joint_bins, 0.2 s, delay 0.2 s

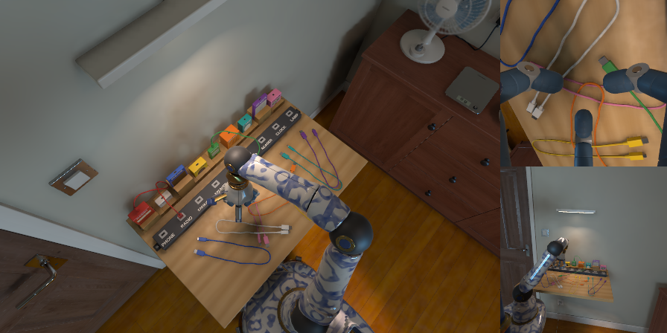R joints 74 35 79 94 -21 88 56, 429 -89 102, -17 21 -96, 66 -70 -27, 40, tips 0 -28 133, 24 14 133, -24 14 133. Torso joints 395. Base. Camera 236 71 1052, 26 -29 -92, -73 -68 0

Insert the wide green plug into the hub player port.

122 152 115 111 136 134 144 71 128 128 128 128 128 128 128 128 128 127 128 128 128
